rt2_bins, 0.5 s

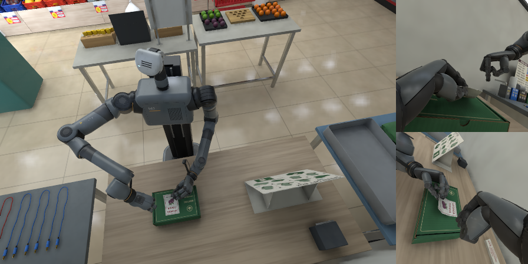R 545 -94 954, 1 7 -100, 39 92 7, 0, tips 25 44 82, 24 48 124, 6 44 75, -13 40 67. L 493 12 901, 51 -83 -24, -76 -31 -57, 0, tips 17 -39 124, 24 -51 124, 6 -53 125, -14 -42 57. Base. Camera 793 173 1975, -55 -1 -83, 4 100 -4

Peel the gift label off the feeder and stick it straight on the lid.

0 150 188 91 172 118 180 255 128 128 127 128 128 128 128 128 128 128 128 128 128 128 128 128 128 128 255 128 128 128 128 128 128 128 128 128 128 128 128 128 128 128
